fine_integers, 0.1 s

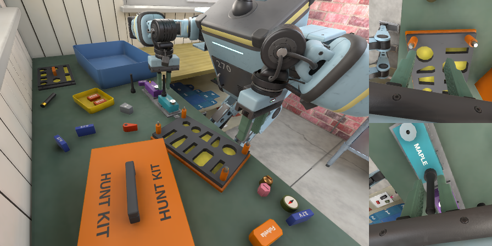R 415 -81 89, 0 0 -100, 98 -20 0, 22. L 385 323 136, 0 0 -100, 100 0 0, 45. Base. Camera 726 498 419, -47 -63 -62, -83 55 7
41478,-8108,8897,24275,19921,-44,2243,38454,32334,13602,-22160,-22189,-20,4536,0,0,0

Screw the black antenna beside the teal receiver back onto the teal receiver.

41487,-8111,8900,24356,19822,-42,43,38451,32329,13599,-22159,-22188,-17,4536,1,14,-4
